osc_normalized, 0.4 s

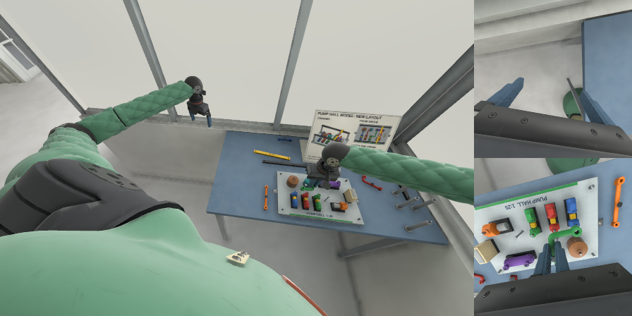R 600 -77 125, 0 0 -100, -40 92 0, 9. L 658 589 169, 0 0 -100, 0 -100 0, 110. Base. Camera 128 43 753, 54 31 -78, 50 -86 0

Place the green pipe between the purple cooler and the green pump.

[0.199, -0.438, -0.076, 0.002, 0.002, -0.019, 0.99, -0.001, -0.003, 0.002, 0.000, 0.000, 0.000, -1.00, 0.000, 0.000, 0.000]
